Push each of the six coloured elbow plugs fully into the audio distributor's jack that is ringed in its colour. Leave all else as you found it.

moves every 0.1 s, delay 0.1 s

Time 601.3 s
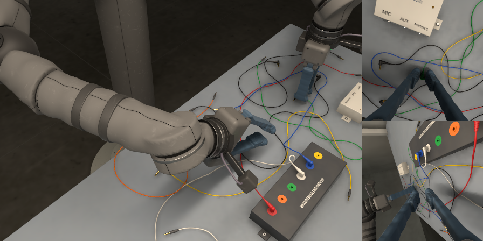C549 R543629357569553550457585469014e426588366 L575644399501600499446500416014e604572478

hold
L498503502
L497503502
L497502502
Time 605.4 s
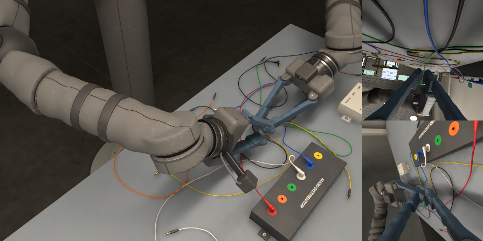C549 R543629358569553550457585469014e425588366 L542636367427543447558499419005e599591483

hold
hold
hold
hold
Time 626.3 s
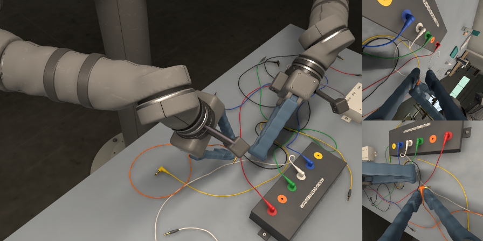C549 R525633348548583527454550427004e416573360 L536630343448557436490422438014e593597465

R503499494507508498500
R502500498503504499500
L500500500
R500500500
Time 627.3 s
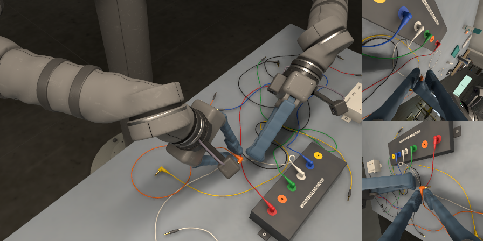C549 R526633346553580529448558437004e415576360 L534630343448558438486422439014e592597464

L490503495495511490500
L488504494497508493500
L490505496
L493503497
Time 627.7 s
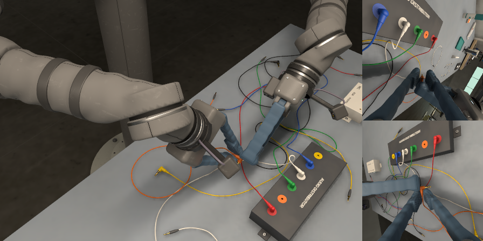C549 R526633346553580529448558437004e415576360 L531631341447561441469421447014e590597460

hold
hold
hold
L500500500500500500486
hold
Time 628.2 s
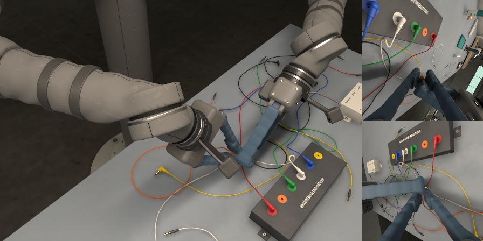C549 R526633346553580529448558437004e415576360 L529632341447561441468422447014e589598458

hold
hold
hold
hold
R500500500500500500510
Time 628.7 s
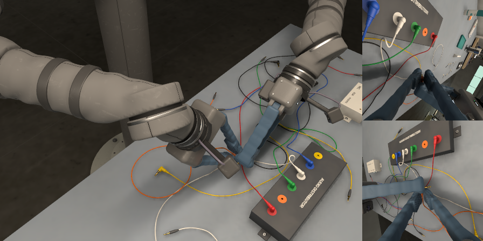C549 R526633346553580529448558437004e415576360 L529632341447562441468422447006e589598458

R500500500500500500504
hold
hold
hold
hold
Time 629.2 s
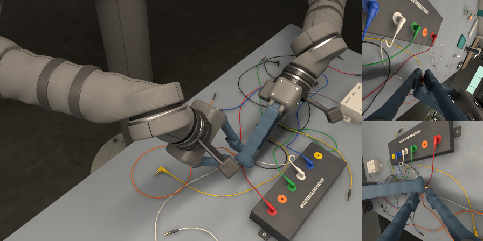C549 R526633346553580529448558437015e415576360 L529632341447562441468422447006e589598458

hold
R497498500
R493495500
R489492498
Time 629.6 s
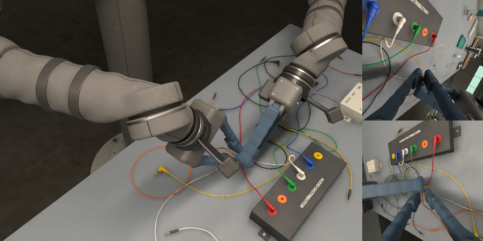C549 R526632346553580529448558437010e414576360 L529632341447561441468422447006e589598458

R487491494500500500504
R485492483
R483493471
R483496461
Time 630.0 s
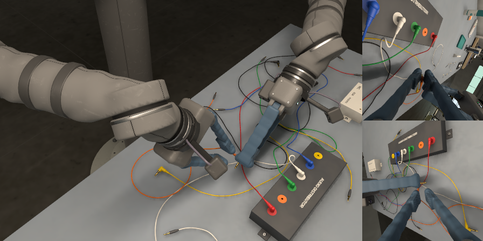C549 R520629343553580529448558437014e411574359 L529632341447561441468422447006e589598458

R485499458
R490502462
R493502469
R496502478
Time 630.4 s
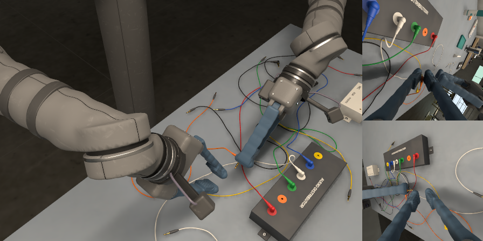C549 R515629328553579530449558437014e414574360 L529632341447562441468422447006e589598458

R497501486
hold
hold
hold
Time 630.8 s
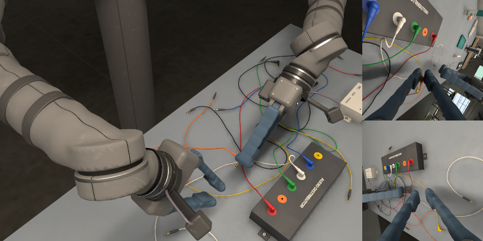C549 R514629324553579530448558437014e418573360 L529632341447562441468422447006e589598458

R495500502498500502500e493494498 L501496498502500498500
R488499506497499505500 L504493496505501494500
R480500513493498510500 L508490493510502487500
R474501520489496515500 L512490490516503481500
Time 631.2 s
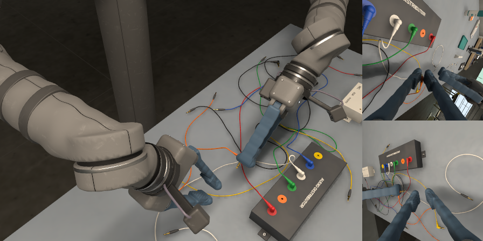C549 R512629325550582528447554435014e415571359 L530631340450566444464425444006e589596456

R471503528485495521500 L516490485521504475500
R469506532484494524500 L520491483525505472500
R470510533484494525500 L523492481527506471500
R472513530485494524500 L525494479526506471500
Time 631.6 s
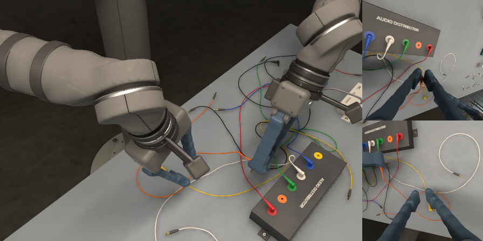C549 R501631335526596513441526424014e408563358 L536628334470590467442455431006e585581438

R479516523489495519500 L525499478523506475500
R485517516492496514500 L525504478519505479500
R492515510496498509500 L520511482512503487500
R496511505 L514516488505501493500
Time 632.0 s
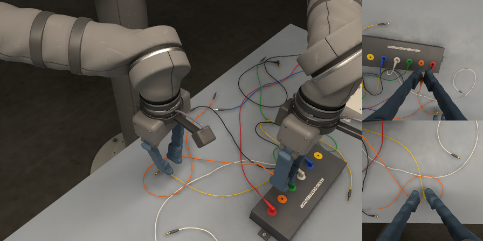C549 R494636343504600500442502419014e410557357 L545628326495600495430494429006e563566414

L509517493
L505514496
L500509498
L500506500
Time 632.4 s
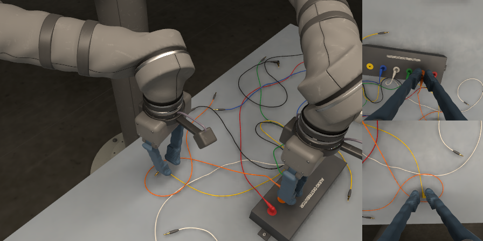C549 R493639344501600499442500418014e412558357 L548632324499600498430498429006e553566409

L500506500
L500506500
L500505500
L500505500
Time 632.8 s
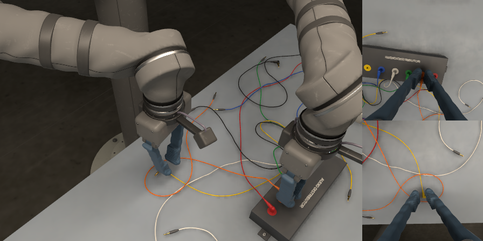C549 R493638344501600499442500418014e412558357 L548635324500600497430498429006e553567409

hold
hold
hold
L500504500
L500507500
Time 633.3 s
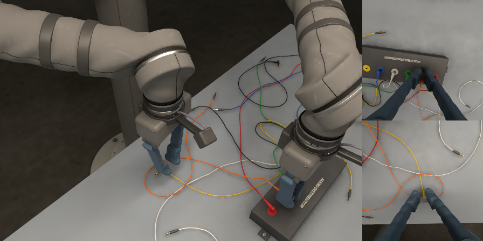C549 R493638344501600499442500418014e412558358 L548635324499600498429498429006e553568409

L500509500
L500510500
L500510501
L500512501
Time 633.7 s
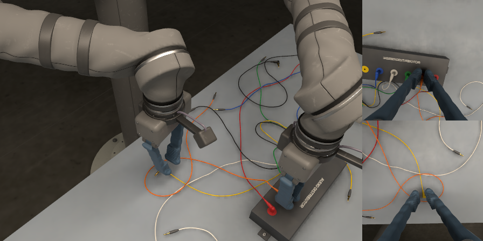C549 R493638344501600499442500418014e412558358 L548637324499600497429498429006e552568409

L500513501
L500511501
hold
L500511501
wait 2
L500506500
L500501500501500500510
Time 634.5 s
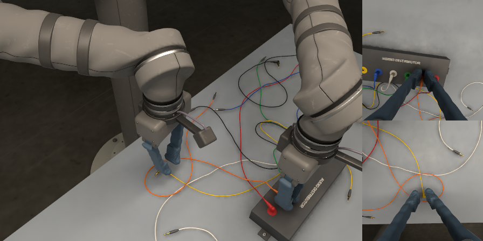C549 R493638344501600499442500418014e412558357 L548638324499600497429497429006e552569409

L500500500501500500508
hold
hold
hold
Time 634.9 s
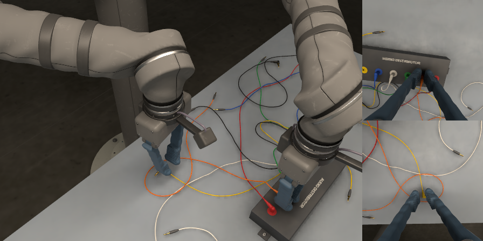C549 R493639344501600499442500418014e412558357 L548638324499600498429498429008e552569409

hold
L500499500
R501501499 L499493500
L498485502
R501501499 L491476507499501501500
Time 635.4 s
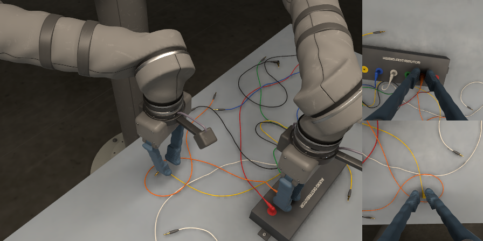C549 R494639344501600499442500418014e412558358 L548637324499600498429498429014e552569409

L484471514498503505500
L475474522495509512500
L468481528491515520500
L464489531487519526500
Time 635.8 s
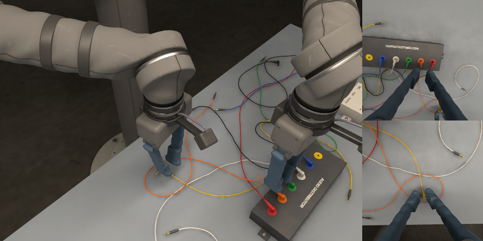C549 R494639343501600499442500418014e412558358 L541627329491599494425489435014e562567414

L463493531485520529500
L463498529482521529500
L464500528480520529500
L465503528477519528500
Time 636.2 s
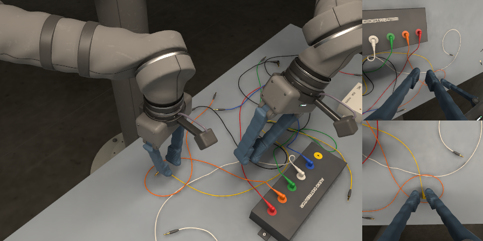C549 R494639343501600499442500418014e412558358 L528625340456588481422452461014e578579430

L467504528475518528500
L469507527475515526500
L471508525476512523500
L475509521480509519500
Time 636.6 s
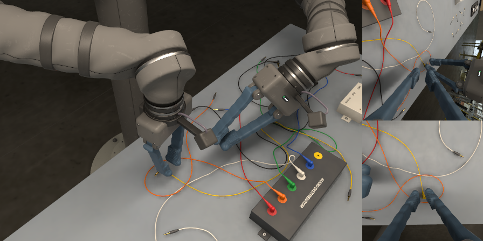C549 R494639343501600499442500418014e412558358 L516627350426561471438422495014e582599447

L480510517484506514500
L487510511491503509500
L492508506
L497505502499501502500
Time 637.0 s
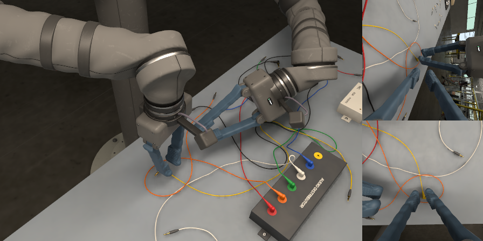C549 R494639343501600499442500418014e412558358 L509630356416543467451414514014e579612459

hold
hold
hold
R497505502
R495510504499500499500
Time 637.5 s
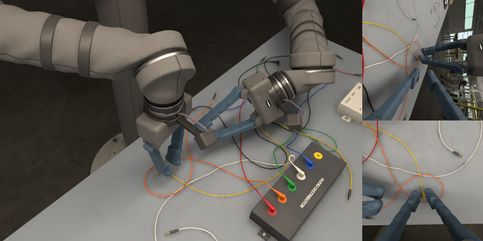C549 R494639343501600499442500418014e412558358 L509631356415542468452413515014e578614459

R494512504
R496510502
R498508501
R500508500
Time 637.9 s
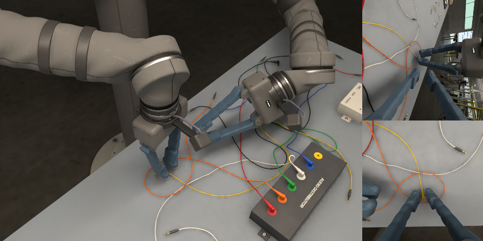C549 R492642344502600498442500418014e410560357 L509631356415542468452413515014e578614459

R500508500
R500507500
R498504501
R497504502
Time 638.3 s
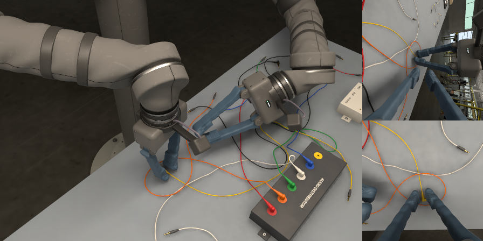C549 R492645344502600498442500418014e410561358 L509631356415542468452413515014e578614459

hold
R497503503
R498500502
R499497501501500500500
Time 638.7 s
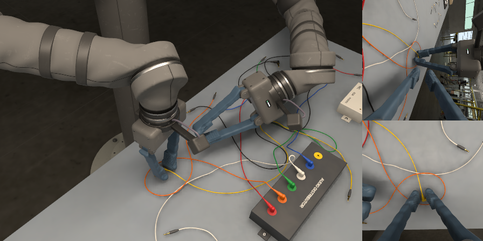C549 R492645345502600498442499418014e410561357 L509631356415542468452413515014e578614459

R503497498
R507499495500500500495
R506503496
R503505498500500500500
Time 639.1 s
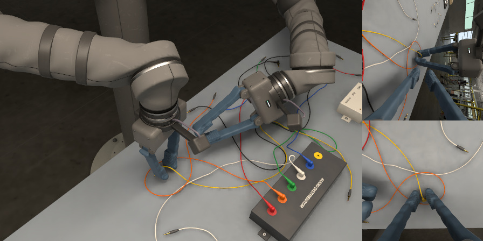C549 R492644345502600499442500418014e410561358 L509631356415542468452414515014e578614459

R501505499
R501504500
hold
R500501500
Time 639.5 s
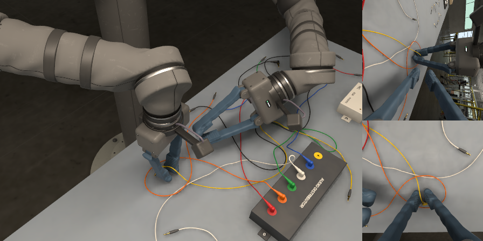C549 R493646344502600499442500418008e412562358 L509631356415542468452414515014e578614459

R500501500500500500495
hold
hold
hold
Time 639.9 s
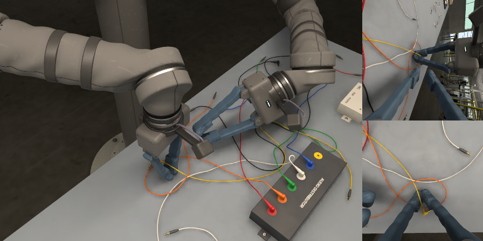C549 R493646344502600499442500418000e412562358 L509631356415542468452413515014e578614459

hold
hold
hold
hold
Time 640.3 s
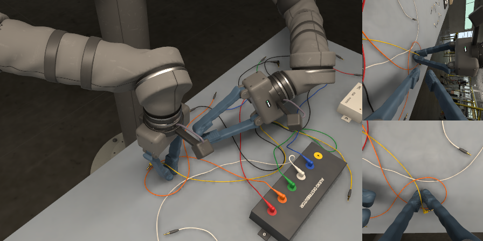C549 R493646344502600499442500418000e412562358 L509631356415542468452413515014e578614459

hold
hold
hold
hold
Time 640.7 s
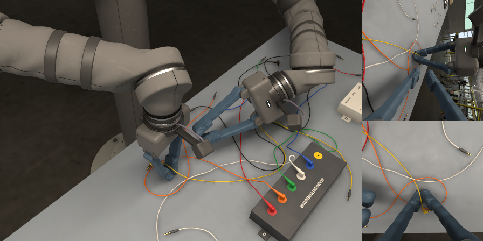C549 R493646344502600499442500418000e412562358 L509631356415542468452413515014e578614459

hold
hold
hold
hold
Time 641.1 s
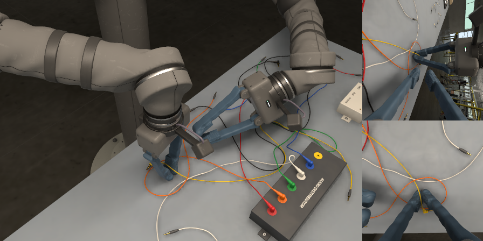C549 R493646344502600499442500418000e412562358 L509631356415542468452413515014e578614459

R500500500500500500514
hold
hold
hold
hold
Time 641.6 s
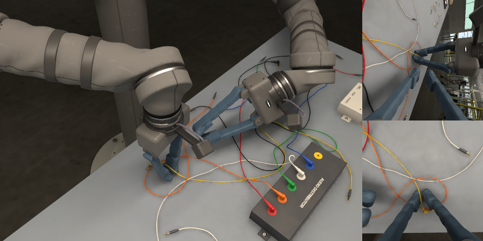C549 R493646344502600499442500418012e412562358 L509631356415542468452414515014e578614459

hold
hold
R496501501500499500500
R494500504500498500500
R490499508500497500500
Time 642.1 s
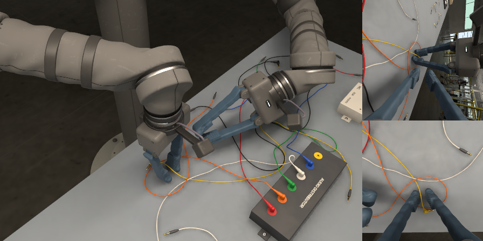C549 R493646344502600499442500418014e411562358 L509631356415542468452413515014e578614459

R489499510500496500500
R490500508500496500500
R493501506
hold
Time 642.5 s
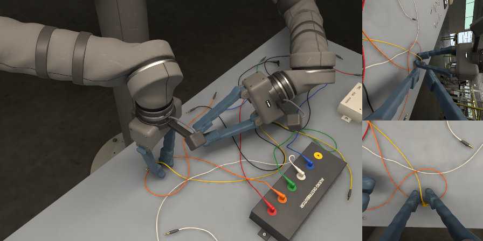C549 R490645347502600498446500416014e407562357 L509631356415542468452413515014e578614459

hold
hold
R500500500500500501495
hold
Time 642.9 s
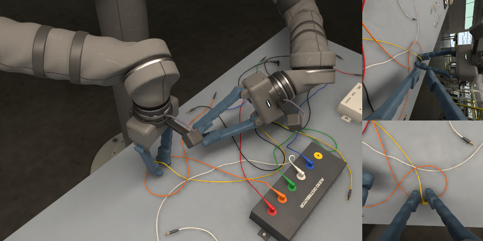C549 R489646348502600498447500415014e406562357 L509631356415542468452413515014e578614459

hold
hold
hold
hold
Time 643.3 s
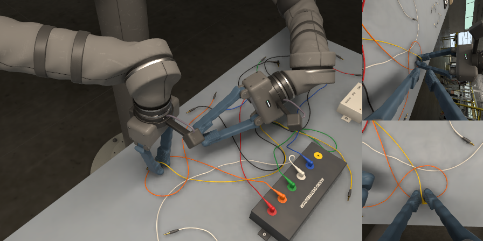C549 R489646348501600498447499415008e407562357 L509631356415542468452414515014e578614459

R500500500500500500492
hold
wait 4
R500498500
R501494500 L500500500499500499500
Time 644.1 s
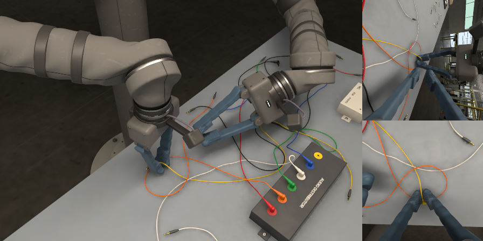C549 R489646348501600498447499415004e407562357 L509631356415542468452413515014e578614459

R502489500501500499500 L500500500498501499500
R504486500502501499500 L500500501498501499500
R506485500504504498500 L500501500497501499500
R509485499506506498500 L500501500497501499500
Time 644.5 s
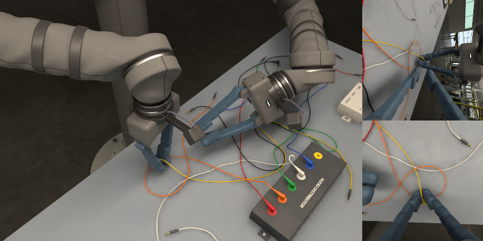C549 R489642348502600499447501415004e407560357 L509631356415542468451414517014e578614459

R511487499507508497500 L501501500497502499500
R512490499508508497500 L501500500497502499500
R511492500508509496500 L501500500497502499500
R511494500509509497500 L500500500497501499500
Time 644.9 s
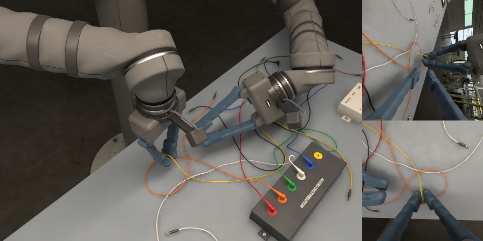C549 R493637347506600507439509421004e408558357 L509631356415542468451416521014e577614459

R511495500509509497500 L500501500497501499500
R512495500509509497500 L500501500496501499500
R511496500509509497500 L500501500496502498500
R511496499509509497500 L500500500497502498500
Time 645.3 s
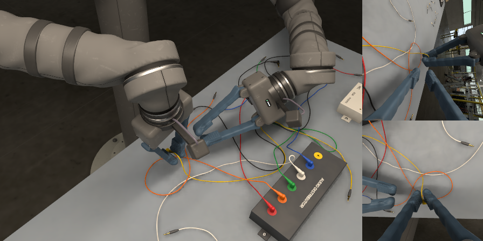C549 R497635347511598518431520430004e410559357 L509631356415541467450417525014e577615460

R511497499510509498500 L501500500497502499500
R511497500510509498500 L501501500497501499500
R511498500510509499500 L500501500497501499500
R510498500509509499500 L500500500497502499500
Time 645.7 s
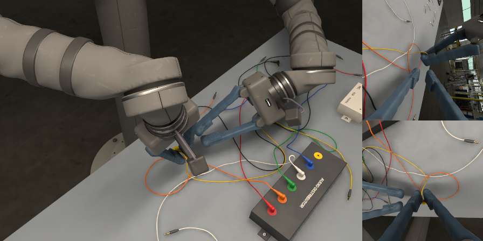C549 R501634347516595528425530441004e413561358 L509632356415542468449419530014e577615459

R510498499509509499500 L500500500497502499500
R511498500510508499500 L500500500497502499500
R510499500510508499500 L500501500497501499500
R509499500509507499500 L500501500497501499500
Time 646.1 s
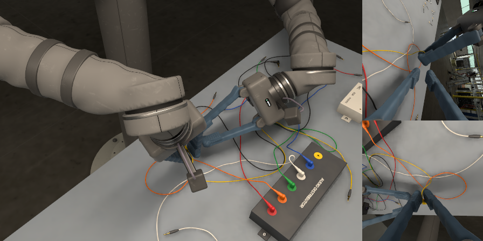C549 R505633347521591537419537454004e417563359 L509632356415542468449421534014e576615459

R508499500507506500500 L500500500497501499500
R506499499506505500500
R504500499504504500500 L500500499499501499500
Re503508502
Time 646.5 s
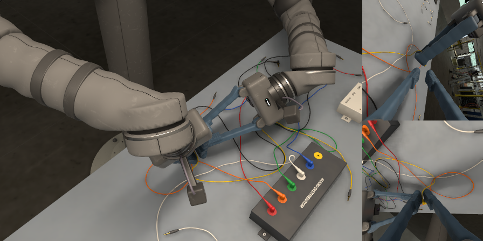C549 R508633347524586545416542465004e420565359 L509632356415541467448423537014e576616460

R501500500501501500500e502507501
hold
hold
hold
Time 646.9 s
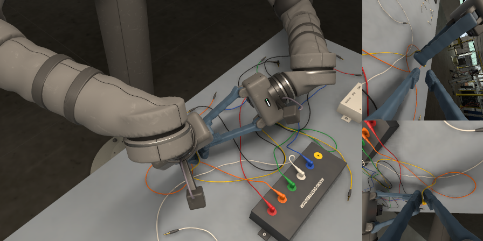C549 R508633347525585546415542468004e421567360 L509632356415542468448424538014e576616459

hold
R500499500495502499500 L499499500504498502500
R500499499491504498500 L499498501509495503500
R499498499490504497500 L498497501514493504500
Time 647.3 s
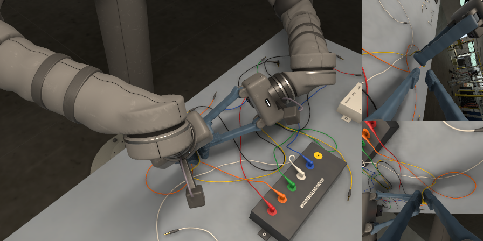C549 R508633347526587543415542467004e420567360 L509632356415542468448422535014e576616459

R500498499493503497500 L498497501517492505500
R500499500496502498500 L498498500514494504500
L499498500509496503500
L497500498505498501500
